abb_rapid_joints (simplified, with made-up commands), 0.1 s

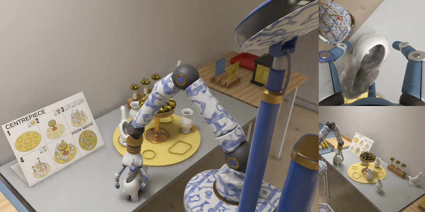R joints -1 41 16 111 8 31 -8, 456 164 65, -9 24 -97, 97 25 -3, 108, tips 0 -62 147, 53 31 146, -54 31 147. Torso joints 580. Base. Camera -332 894 1130, 55 -64 -53, -75 -66 1
MoveAbsJ [-1.1,41.1,15.8,111.5,8.4,30.6,-8.2], v10, fine, tool0;
g_MoveTo 107.7;
Set_thumb [0.0,-61.6,146.5];
Set_index [53.1,30.7,146.5];
Set_middle [-54.2,31.3,146.9];
Set_torso [580.4];
Set_base [0.0,0.0,0.0];

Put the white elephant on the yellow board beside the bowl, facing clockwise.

MoveAbsJ [-1.4,42.1,15.7,111.5,8.3,29.4,-8.2], v60, fine, tool0;
g_MoveTo 103.3;
Set_thumb [0.0,-62.6,146.5];
Set_index [52.1,29.7,146.5];
Set_middle [-53.2,30.3,146.9];
Set_base [-0.1,0.2,0.0];
